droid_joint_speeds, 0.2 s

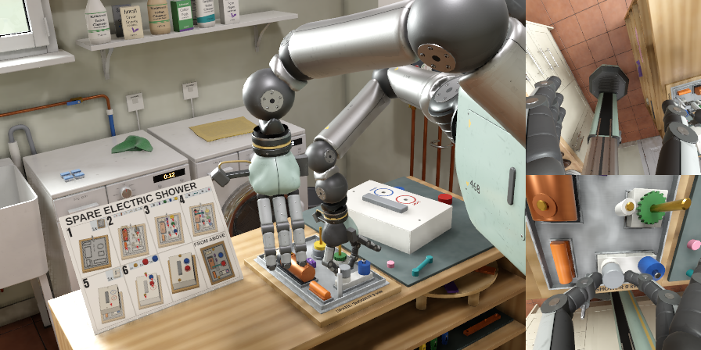R joints 52 91 -85 123 -70 -16 -88, 257 -466 88, -14 -6 -99, -87 -47 15, 27, tips 0 -23 145, 23 102 129, 0 21 146, -23 100 131. L joints 138 3 -117 94 -63 46 -89, 484 -29 439, 0 0 -100, 0 -100 0, 126, tips 0 76 145, 23 -74 147, 0 -74 147, -23 -74 147. Torso joints 911. Base. Camera 604 825 903, -11 -92 -38, -99 15 -6

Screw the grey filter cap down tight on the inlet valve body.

[0.00, 0.00, 0.00, 0.00, 0.00, 0.00, 0.00, 0.93, 0.000, 0.041, -0.013, 0.000, -0.029, 0.026, 0.000, -0.055, -0.021, 0.000, -0.028, 0.027, 0.00, 0.00, 0.00, 0.00, 0.00, 0.00, 0.00, 0.00, 0.000, 0.000, 0.000, 0.000, 0.000, 0.000, 0.000, 0.000, 0.000, 0.000, 0.000, 0.000, 0.000, 0.000, 0.000, 0.00]
